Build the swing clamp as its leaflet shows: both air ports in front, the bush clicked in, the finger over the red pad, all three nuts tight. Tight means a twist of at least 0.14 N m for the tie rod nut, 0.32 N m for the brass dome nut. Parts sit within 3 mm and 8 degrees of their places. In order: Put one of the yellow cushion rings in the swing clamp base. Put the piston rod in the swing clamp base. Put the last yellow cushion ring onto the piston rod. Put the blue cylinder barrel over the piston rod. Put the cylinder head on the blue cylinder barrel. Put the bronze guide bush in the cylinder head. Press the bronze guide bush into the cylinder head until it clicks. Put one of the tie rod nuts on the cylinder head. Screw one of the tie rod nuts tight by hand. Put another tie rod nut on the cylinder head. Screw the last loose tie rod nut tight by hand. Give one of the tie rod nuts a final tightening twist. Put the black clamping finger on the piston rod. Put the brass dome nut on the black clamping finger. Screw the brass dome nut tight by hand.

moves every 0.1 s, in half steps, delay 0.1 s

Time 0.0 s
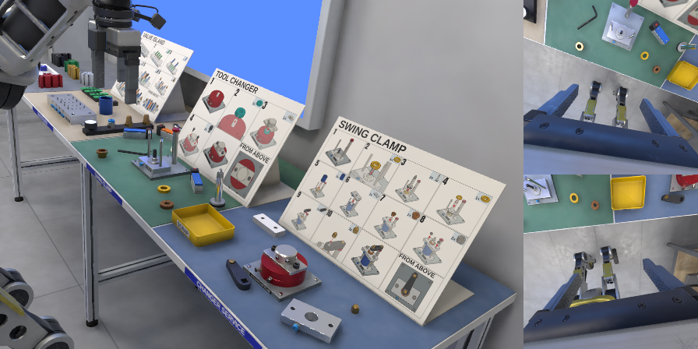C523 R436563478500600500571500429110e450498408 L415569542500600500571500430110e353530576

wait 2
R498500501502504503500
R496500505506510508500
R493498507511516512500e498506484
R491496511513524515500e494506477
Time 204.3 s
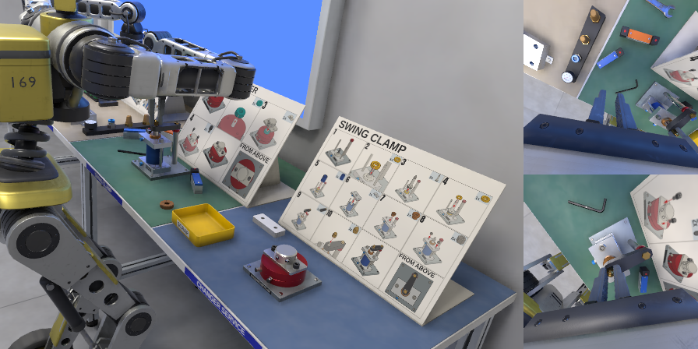C523 R440605565500600501595500532012e493556515 L410593613499600500583500444019e339541622

R499500498500610500500
R499500498500610500500e497504502
R499500498498608501500
R499500498498608501500
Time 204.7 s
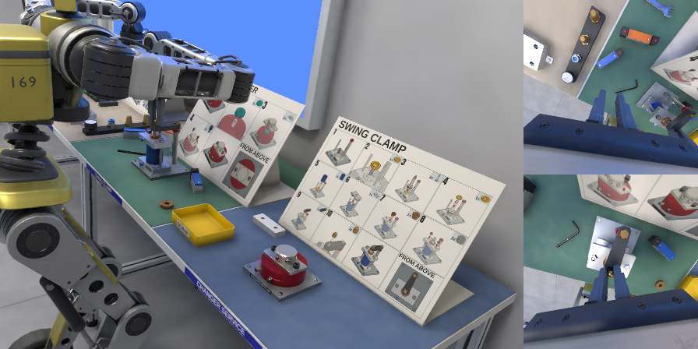C523 R440605565500600501589500454012e492558515 L411593613499600500583501444019e339541622

R499500498500610500500
R499500498500610500500
R500500500498610501500e500510497
R500500500498608501500
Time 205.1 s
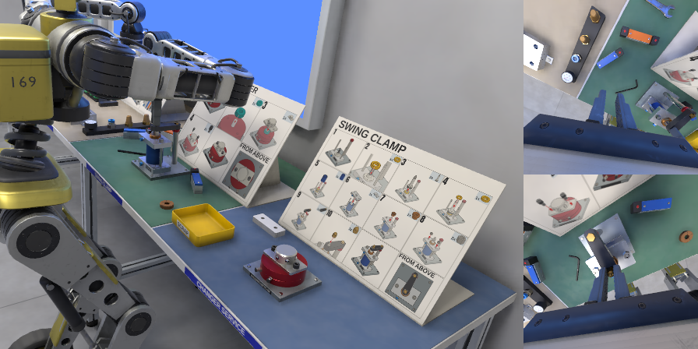C523 R440605565500600501528500404012e492560515 L411593613499600500583501444019e339541622

R499500498500602500500
R499500498500564500500
R500500500500524500500
hold
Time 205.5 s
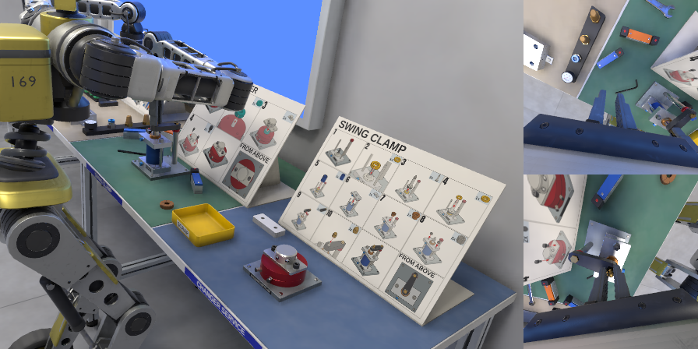C523 R440605565500600500462500407012e491562515 L411593613499600500583501444019e339541622

hold
R500500500500500500510
R500500500500500500509
hold
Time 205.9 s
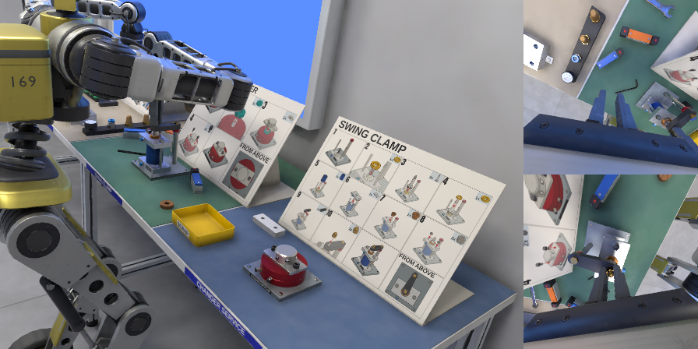C523 R440605565500600500460500408020e491562515 L410593613499600500583501444019e339541622

R500500500
R500500500500492500500
R500500500500454500500
R500500500500414500500
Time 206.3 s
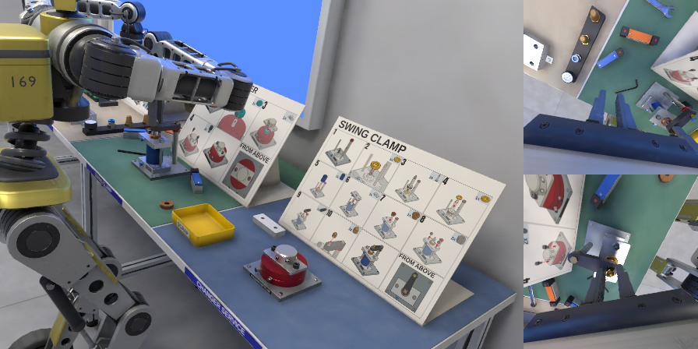C523 R440605565500600500466500406021e491562515 L410593613499600500583501444019e339541622

R500500500500396500500
R500500500500392500500e506484498
R500500500500392500500
R500500500500392500500
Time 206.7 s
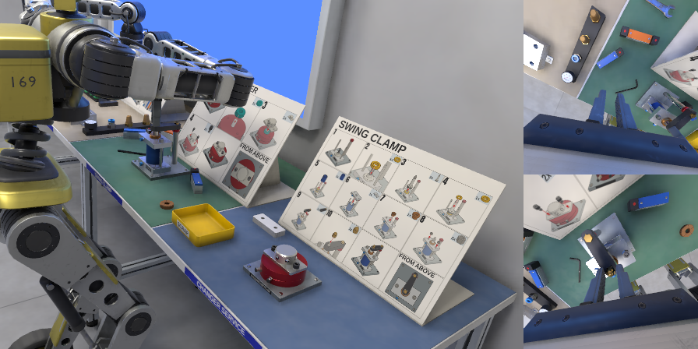C523 R440605565500600500540500409021e492560515 L410593613499600500583501444019e339541622

R500500500500390500500
R500500500500390500500
R500500500500390500500
R500500500499392498500
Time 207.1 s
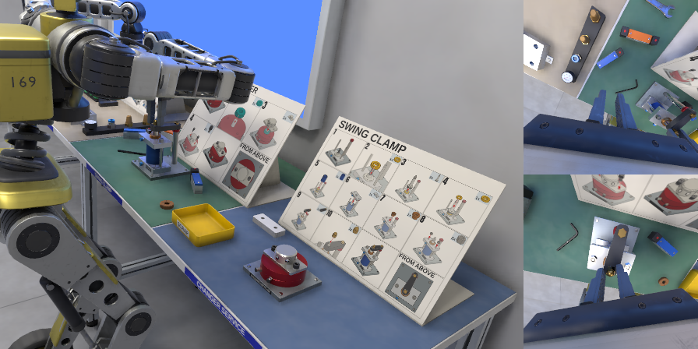C523 R440605565500600500594501466021e492558515 L410593613499600500583501444019e339541622

R500500500499392498500e501484502
R500500500500390500500
R500500500500390500500
R500500500500392500500
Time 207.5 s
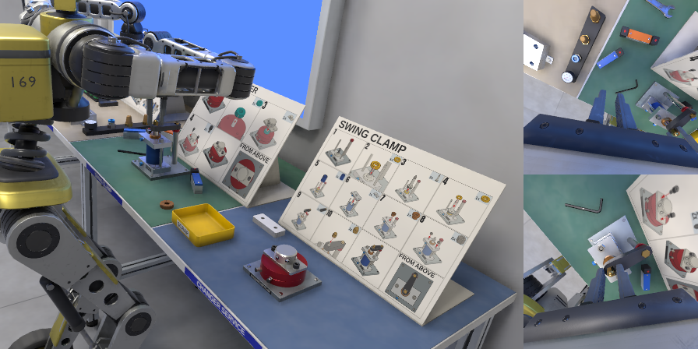C523 R440605565500600500590500544021e492555515 L410593613499600500583501444019e339541622

R500500500500392500500
R500500500500392500500
R500500500500390500500
R500500500500390500500
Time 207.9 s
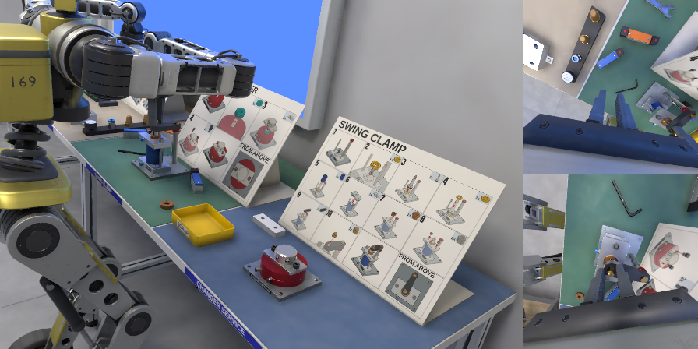C523 R440605565500600500531500595021e493555515 L411593613499600500583501444019e339541622

R500500500500390500500e503490498
R500500500500392500500
R500500500500392500500
R500500500500390500500
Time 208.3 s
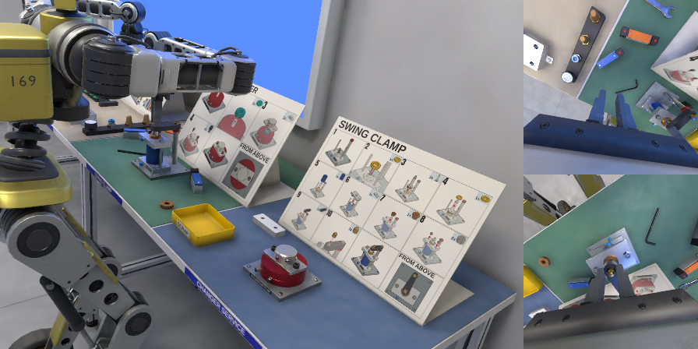C523 R440605565500600500453500588021e493553515 L411593613499600500583501444019e339541622

R500500500500390500500
R500500500500392500500
R500500500500392500500
R500500500500398500500e503492498
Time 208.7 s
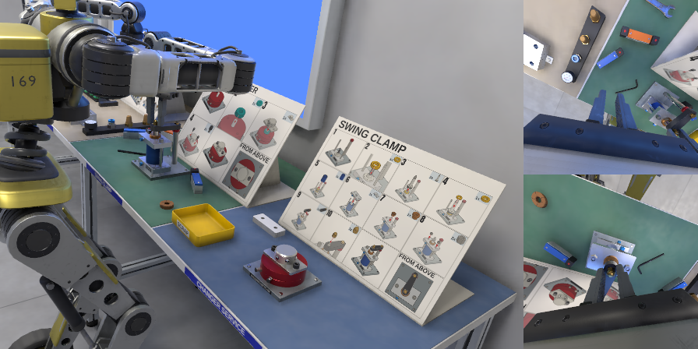C523 R440605565500600500404500527021e493552516 L410593613499600500583501444019e339541622

R500500500501436502500
R500500500501476502500
hold
hold
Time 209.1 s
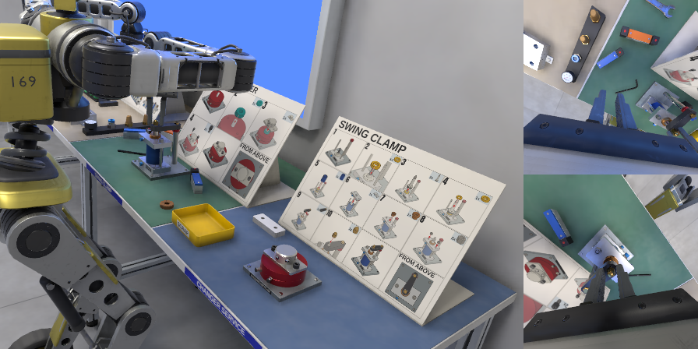C523 R440605565500600500401500488021e493552515 L410593613499600500583501444019e339541622

R500500500500500500479
hold
hold
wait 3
R500500500500548500500
